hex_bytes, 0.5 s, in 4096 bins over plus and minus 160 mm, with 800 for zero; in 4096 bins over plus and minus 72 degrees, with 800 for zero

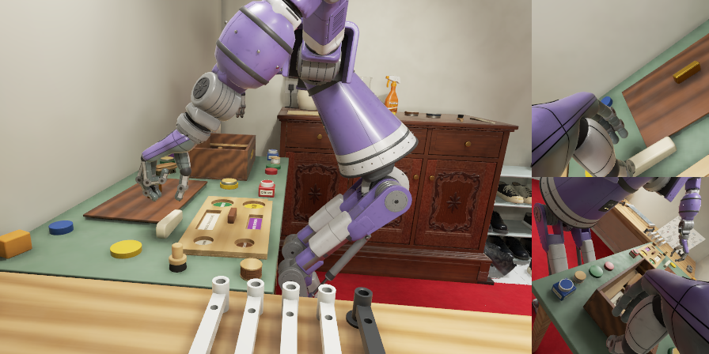R -105 139 1452, 0 100 0, 26 0 -96, 26, tips 15 26 124, 24 67 126, 6 67 125, -10 40 66. L -191 230 676, 0 100 0, 100 0 -9, 31, tips 15 -24 124, 24 -69 125, 6 -70 125, -10 -40 66. Base. Camera 1072, 1 27 96, 100 -4 0

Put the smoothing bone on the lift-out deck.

800800800800800800BA180080080080080080080080080080080080080E7EFA698008017F2AE0800800800800800800800800800800800800800800800
